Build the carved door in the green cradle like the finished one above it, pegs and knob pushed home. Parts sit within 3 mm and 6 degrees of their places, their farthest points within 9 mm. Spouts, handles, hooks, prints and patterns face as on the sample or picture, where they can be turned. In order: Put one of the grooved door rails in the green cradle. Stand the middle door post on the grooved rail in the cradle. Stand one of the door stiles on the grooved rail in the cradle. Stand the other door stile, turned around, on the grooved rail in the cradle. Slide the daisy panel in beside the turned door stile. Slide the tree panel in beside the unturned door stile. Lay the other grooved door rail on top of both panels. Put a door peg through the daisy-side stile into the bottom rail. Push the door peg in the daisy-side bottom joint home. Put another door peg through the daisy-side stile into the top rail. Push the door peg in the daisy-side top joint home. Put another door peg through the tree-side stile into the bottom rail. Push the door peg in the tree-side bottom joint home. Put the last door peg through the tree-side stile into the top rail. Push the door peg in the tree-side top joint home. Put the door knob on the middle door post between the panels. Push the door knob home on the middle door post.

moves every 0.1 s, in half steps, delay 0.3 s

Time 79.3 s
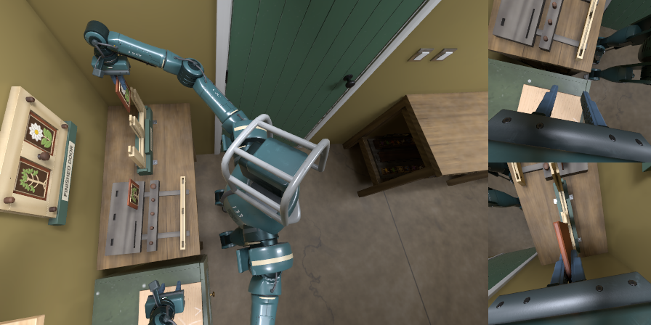C569 R401696395500599486401498487007e470671399 L461732211497594534599499512044e528683155

R500538500
R500532500
R500524500
R500516500
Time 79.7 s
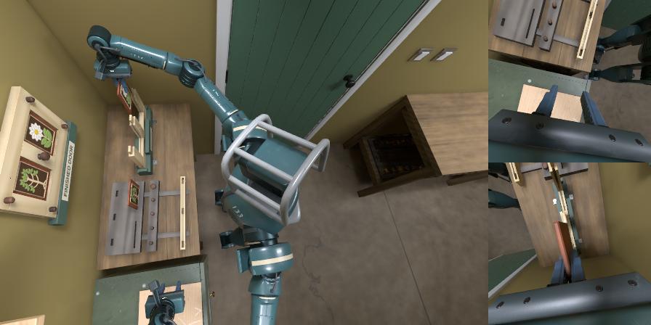C569 R401701394500599485401499488007e471674401 L461732211497594534599499512044e528683155

R500508500
R500504500
hold
hold
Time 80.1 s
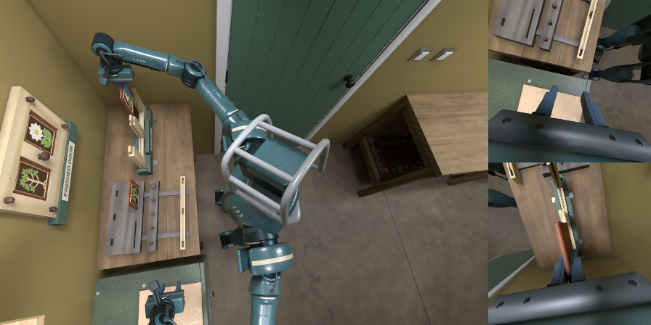C569 R401707395500599485401499487007e472677402 L461732211497594534599499512044e528683155

R500512500
R500528500e503504507
R500550500
R500566500
